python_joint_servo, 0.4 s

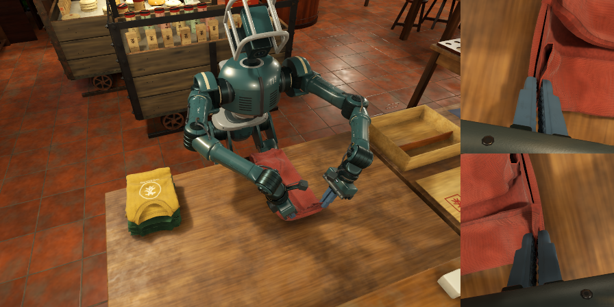R joints 96 21 -100 57 -60 70 -60, 612 -76 865, 5 44 -90, 100 -1 5, 5. L joints 90 19 -87 56 -72 75 -56, 610 54 864, 4 -44 -90, -100 0 -5, 5. Torso joints 263. Base. Camera 1102 -439 1691, -70 22 -68, 31 95 -2
right.servo_j([1.675, 0.370, -1.743, 0.990, -1.049, 1.222, -1.041])
right.gripper.move(0.005)
left.servo_j([1.566, 0.330, -1.514, 0.979, -1.260, 1.305, -0.969])
left.gripper.move(0.005)
torso.move(0.263)
base.move(0.000, 0.000, 0.000)

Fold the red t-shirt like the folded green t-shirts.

right.servo_j([1.700, 0.402, -1.745, 1.059, -1.061, 1.204, -1.006])
left.servo_j([1.584, 0.361, -1.513, 1.048, -1.268, 1.296, -0.932])
